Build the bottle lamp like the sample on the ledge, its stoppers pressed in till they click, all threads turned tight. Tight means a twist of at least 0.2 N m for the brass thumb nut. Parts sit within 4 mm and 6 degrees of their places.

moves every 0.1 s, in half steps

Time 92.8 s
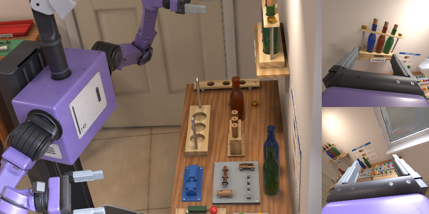C537 R431733484599508510507526404094e324785512 L514712681594507466466495406094e439783731

hold
R500494500 L500494500
R500480500e500482500 L500480500e500480500
R500462500e500462500 L500462500e500462500
R500446500e500448500 L500446500e500448500
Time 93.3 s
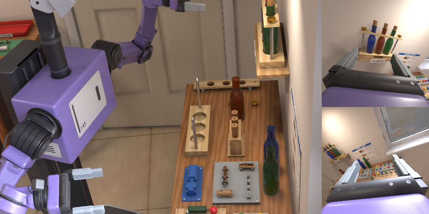C537 R431730484599508510507526404094e324782512 L514709681594507466466495406094e439779731

R500442500e500444498 L500442500e502442500
R500444500e500446500 L500444500e500444500
R500456500e498454504 L500456500e496456498
hold
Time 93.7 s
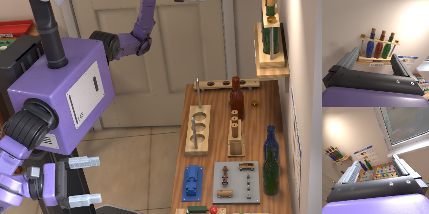C537 R431721484599508510507526404094e324773512 L514699681594507466466495406094e439770731

hold
hold
hold
B501500504
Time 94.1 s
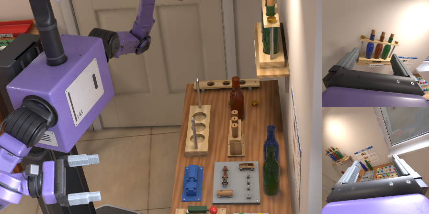C537 R431720484599508510507526404094e324772512 L514699681594507466466495406094e439769731

B503500516
B506500534
R504500500 L502500502 B509500551
R506500503 L502502504 B511501562
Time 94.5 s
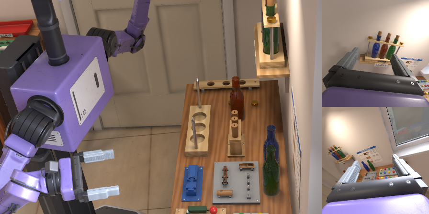C537 R445720488598507518516526405094e336772508 L510698692596507474474495403094e431769735

R506500503 B513501567
B513501566
B511501560
B509500550
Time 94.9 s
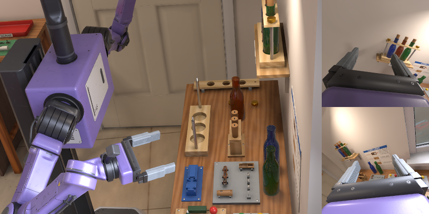C537 R476720504593508537534526410094e364772501 L499699716600507493494495400094e413769743

R496498499 B507500535
L498498499 B503500517
R497500497 L501498498
R495500496 L500498496
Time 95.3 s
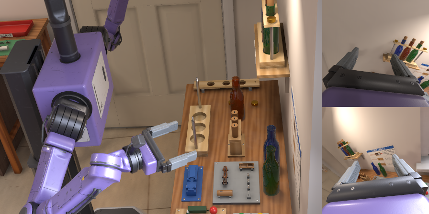C537 R485720510590508543540526412094e374772500 L494699724600507500500495400094e406769744

L499498497
hold
hold
hold
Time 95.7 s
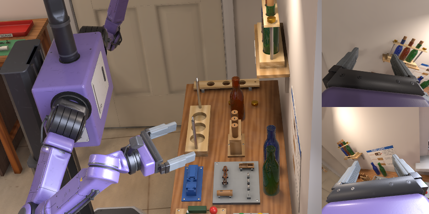C537 R484720509590508543540526412094e374772500 L494698723600507500500495400094e407769744

hold
L503506493501500503500
L507516484501502507460
L518536464502504516460
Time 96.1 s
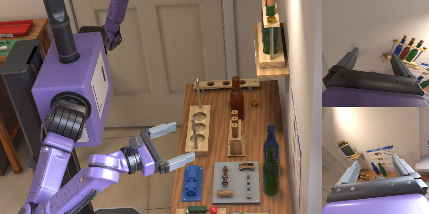C537 R484720509590508543540526412094e373772500 L495699722600508499500495400089e407768745

L527554444505506524463
L535572426506506531500
L540584415506508536500
L542590411506508540500
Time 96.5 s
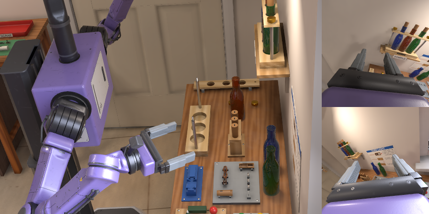C537 R484720509590508543540526412094e374772500 L500710711597524496497497400052e407762748

L543592410506508540500e520400529
L543592410506508540500e520378529
L541592409506508540500e530360520
L541590409506510540500
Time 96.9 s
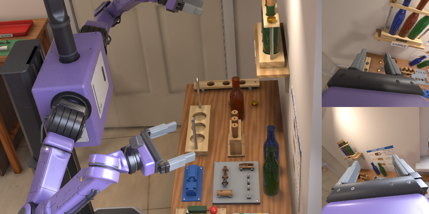C537 R484720509590508543540526412094e374772500 L508726695588547494493500400052e411742753

L540590406506510540500
L540588406505510542500e584376474
L539588408505508542500e592386460
L540588406503510541500
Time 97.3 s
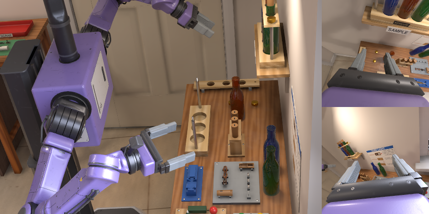C537 R484720509590508543540526412094e373772500 L515742680574567492487502401052e424720749

L540588406504510539500
L540586406504510539500
L537584407505508537500
L536580415504508535500e597462412
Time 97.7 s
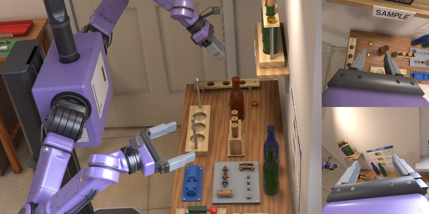C537 R484720509590508543540526412094e374772500 L522757664555583491482501402052e442707736

L533574427504508530500
L527558449502506521500
L519542467501504513500
L512524483
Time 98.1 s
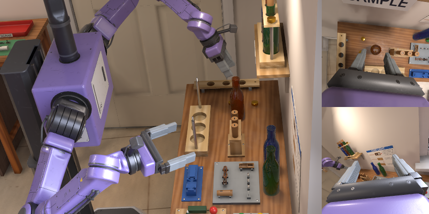C537 R484720509590508543540526412094e373772500 L527768654542590492479501402052e454704725

L507512494
L503504497
hold
hold
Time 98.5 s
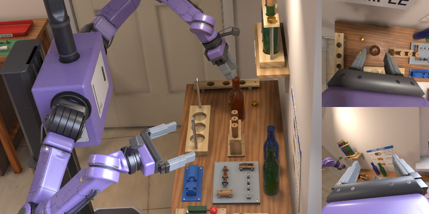C537 R484720509590508543540526412094e373772500 L527770653541591491478500402052e455705724

hold
L504510500
L510522498
L518542495
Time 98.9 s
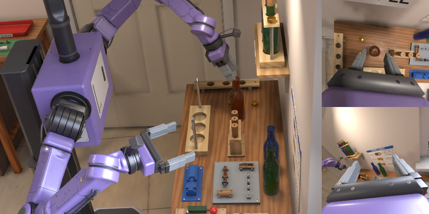C537 R484720509590508543540526412094e373772500 L528772653541591491478500402052e456705723

L524556491
L524558491
L520550494
L514534498
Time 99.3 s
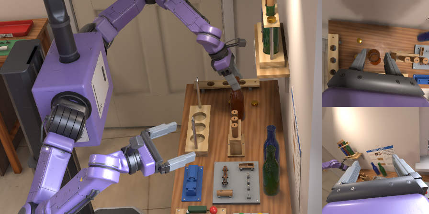C537 R484720509590508543540526412094e373772500 L532782651541591491478500402052e460709720

L507518499
hold
L500502500
hold
L500500500500500500460
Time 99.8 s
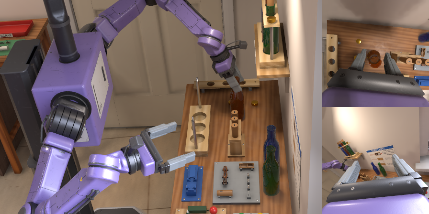C537 R484720509590508543540526412094e373772500 L533783651541591491478500402052e461710720

L500500500500500500460
L500500500500500500460
hold
L500492500
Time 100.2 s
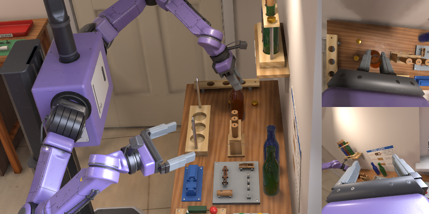C537 R484720509590508543540526412094e373772500 L533783651541591491478500402028e461710720

L500480500
L500460500
L500442500
L500440500
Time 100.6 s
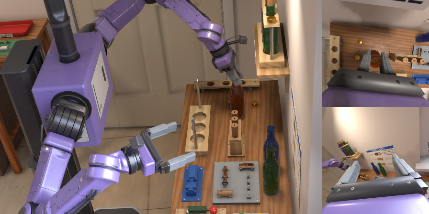C537 R484720509590508543540526412094e373772500 L533776651541591491478500402028e460709720

L500454500
L500474500
L500488500
hold
